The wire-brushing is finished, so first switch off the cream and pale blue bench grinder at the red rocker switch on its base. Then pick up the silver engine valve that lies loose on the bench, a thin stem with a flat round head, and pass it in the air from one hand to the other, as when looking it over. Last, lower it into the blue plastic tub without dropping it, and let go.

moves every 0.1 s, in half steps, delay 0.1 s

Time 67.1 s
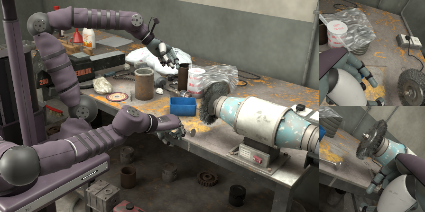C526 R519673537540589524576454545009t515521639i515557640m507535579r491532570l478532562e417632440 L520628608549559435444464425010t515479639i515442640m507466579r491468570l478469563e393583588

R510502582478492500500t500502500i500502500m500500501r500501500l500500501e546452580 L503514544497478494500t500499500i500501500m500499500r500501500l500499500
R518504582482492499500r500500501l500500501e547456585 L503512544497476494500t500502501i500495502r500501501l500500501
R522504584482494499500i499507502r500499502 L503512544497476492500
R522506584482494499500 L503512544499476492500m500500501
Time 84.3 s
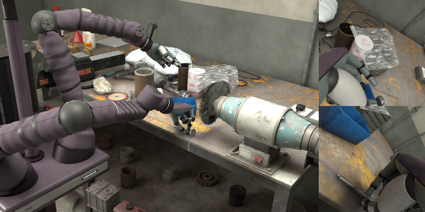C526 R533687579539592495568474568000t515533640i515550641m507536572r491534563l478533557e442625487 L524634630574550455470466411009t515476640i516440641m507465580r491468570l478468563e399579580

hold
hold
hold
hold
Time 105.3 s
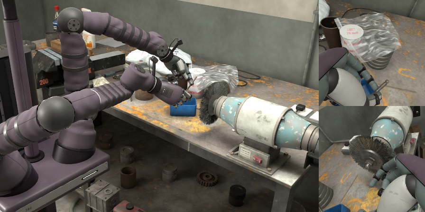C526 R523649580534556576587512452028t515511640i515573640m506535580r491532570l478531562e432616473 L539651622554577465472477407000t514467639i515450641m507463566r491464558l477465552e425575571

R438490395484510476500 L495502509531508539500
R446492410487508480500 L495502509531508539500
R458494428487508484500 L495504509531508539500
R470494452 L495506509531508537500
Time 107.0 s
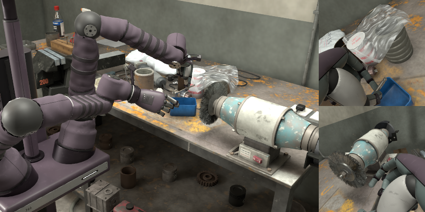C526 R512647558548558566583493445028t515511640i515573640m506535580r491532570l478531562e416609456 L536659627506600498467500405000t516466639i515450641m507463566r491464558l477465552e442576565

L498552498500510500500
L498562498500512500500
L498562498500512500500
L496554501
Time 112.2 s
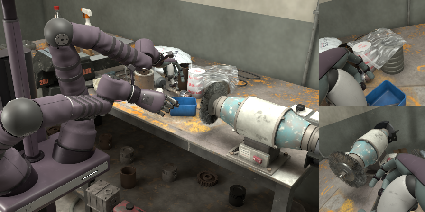C526 R512647558548558566583493445028t515511640i515573640m506535580r491532570l478531562e416609456 L526652622547588495463515408038t515496639i515421641m506465580r491468570l478468562e418579548

L459462485499500460500
L461466486498500464500
L470474489499500470500
L476482492499500480500
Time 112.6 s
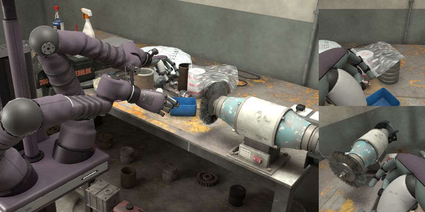C526 R512647558548558566583493445028t515511640i515573640m506535580r491532570l478531562e416609456 L520645619566575494467522408038t515496639i515421641m506465580r491468570l478468562e409584540

L485490496500500488500
hold
L496496499500500498500
hold
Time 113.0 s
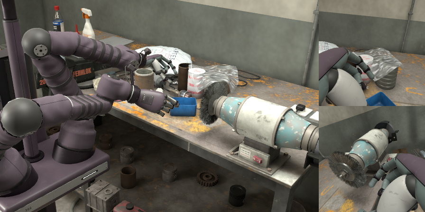C526 R512647558548558566583493445028t515511640i515573640m506535580r491532570l478531562e416609456 L518643618573568494469525408038t515496639i515421641m506465580r491468570l478468562e403586540

hold
L498498500
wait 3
L496498503
hold
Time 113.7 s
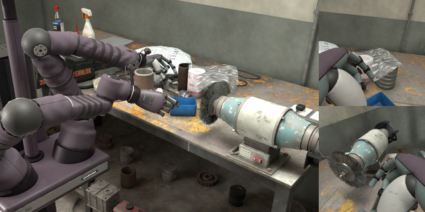C526 R512647558548558566583493445028t515511640i515573640m506535580r491532570l478531562e415609456 L518642618573568494469525408038t515496639i515421641m506465580r491468570l478468562e403586540

hold
hold
hold
hold
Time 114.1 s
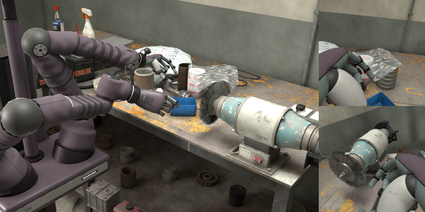C526 R512647558548558566583493445028t515511640i515573640m506535580r491532570l478531562e415609456 L518642619573568494469525408038t515496639i515421641m506465580r491468570l478468562e403585541

hold
hold
hold
hold
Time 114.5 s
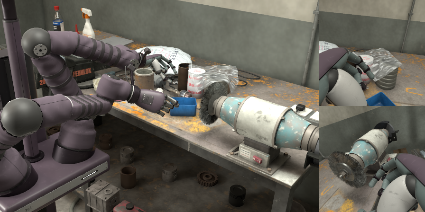C526 R512647558548558566583493445028t515511640i515573640m506535580r491532570l478531562e415609456 L518642619573568494469525408038t515496639i515421641m506465580r491468570l478468562e403585541

done
